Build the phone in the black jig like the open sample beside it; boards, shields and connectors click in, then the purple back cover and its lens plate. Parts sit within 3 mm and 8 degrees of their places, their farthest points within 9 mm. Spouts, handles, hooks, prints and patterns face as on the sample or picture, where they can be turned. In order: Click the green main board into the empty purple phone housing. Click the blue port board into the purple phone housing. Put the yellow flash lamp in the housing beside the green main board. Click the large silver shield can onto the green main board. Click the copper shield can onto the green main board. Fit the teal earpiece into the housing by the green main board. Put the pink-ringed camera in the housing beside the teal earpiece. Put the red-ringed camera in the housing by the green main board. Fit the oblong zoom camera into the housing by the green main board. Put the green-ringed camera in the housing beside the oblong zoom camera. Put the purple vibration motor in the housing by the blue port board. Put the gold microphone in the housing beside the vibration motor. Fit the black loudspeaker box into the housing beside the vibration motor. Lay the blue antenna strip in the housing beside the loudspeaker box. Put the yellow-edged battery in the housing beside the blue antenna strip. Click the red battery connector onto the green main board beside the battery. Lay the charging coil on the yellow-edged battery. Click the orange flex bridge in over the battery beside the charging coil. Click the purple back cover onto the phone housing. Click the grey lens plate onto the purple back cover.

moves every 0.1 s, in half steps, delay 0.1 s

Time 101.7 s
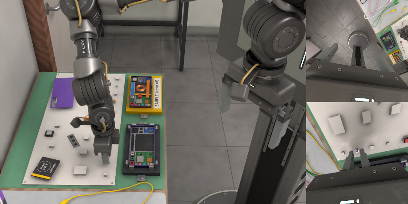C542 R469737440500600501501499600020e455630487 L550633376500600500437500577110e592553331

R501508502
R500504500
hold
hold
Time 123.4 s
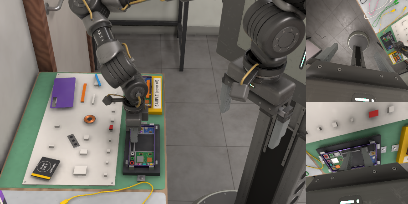C542 R491734462500600500500500600030e457638508 L550633376500600500436500577110e592553331

R499506485
R500514496
R501516502
R500510504
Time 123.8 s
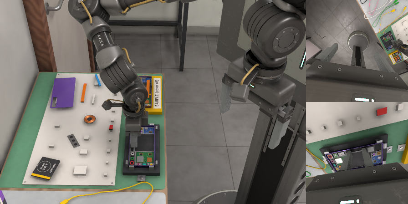C542 R490736459500600500500500600030e457640503 L550633376500600500437500577110e592553331

R501502511
R501500515
R501500520
R500500518
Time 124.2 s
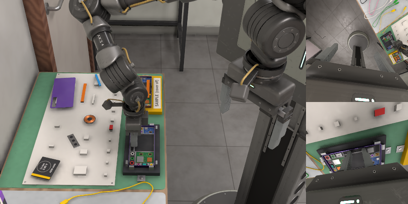C542 R490737461500600500500500600030e458640505 L550633376500600500437500577110e592553331

R502498513
R502500508
R500500504
hold
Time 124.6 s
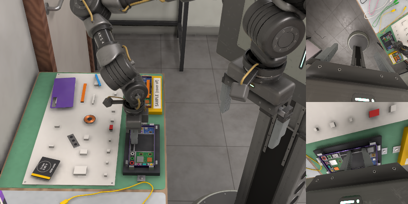C542 R491737464500600500500500600030e458640508 L550633376500600500436500577110e592553331

hold
hold
R500490500
R499482503500502500485e495484498
R494478514500506500500
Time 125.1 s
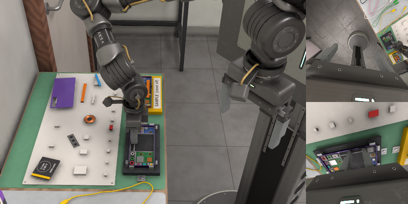C542 R490736464500600500500500600030e458640509 L550633376500600500436500577110e592553331

R486480531502514499500
R473482558502526499500
R459484585500538500500
R450490607499546498500
